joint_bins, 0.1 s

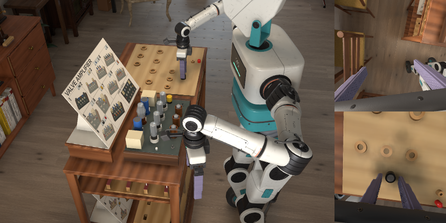R joints 75 98 -89 124 84 -78 44, 299 -438 41, 0 0 -100, -30 -96 0, 43. L joints 120 76 -99 98 -79 109 -156, 400 441 248, 0 0 -100, 0 -100 0, 128. Torso joints 396. Base. Camera 546 1246 1233, -7 -76 -65, -99 12 -4

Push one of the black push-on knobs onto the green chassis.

126 127 126 127 126 131 128 86 128 128 128 128 128 128 128 255 128 128 128 128
